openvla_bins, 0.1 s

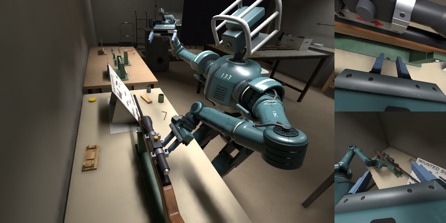R -30 -360 827, -19 80 -57, -98 -10 18, 110. L -5 152 680, -64 74 21, -35 -53 77, 34. Base. Camera 629, 7 -83 -55

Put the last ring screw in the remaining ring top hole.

128 128 128 128 128 128 255 128 137 135 127 126 129 79 128 128 128
